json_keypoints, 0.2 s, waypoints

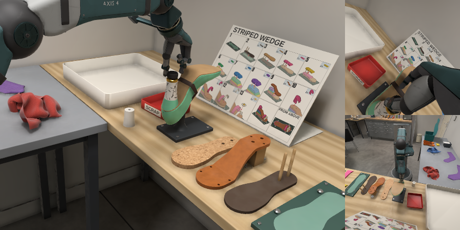R 787 -75 1000, 0 0 -100, 99 -13 0, 23, tips 29 20 124, 15 71 125, 6 44 74. Camera -39 -564 1326, 77 46 -44, 54 -84 8
{"arm": {"points": [787.1, -75.1, 1119.6, 765.8, -72.1, 999.7, 808.1, -77.7, 999.6], "thumb": [28.7, 19.5, 124.5], "index": [15.3, 70.6, 125.4], "middle": [5.8, 43.9, 74.1]}}

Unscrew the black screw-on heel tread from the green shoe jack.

{"arm": {"points": [766.1, -95.0, 1119.2, 748.7, -86.3, 999.3, 785.9, -94.3, 999.3], "thumb": [7.0, 25.5, 122.8], "index": [15.0, 71.1, 125.5], "middle": [5.7, 43.9, 74.2]}}
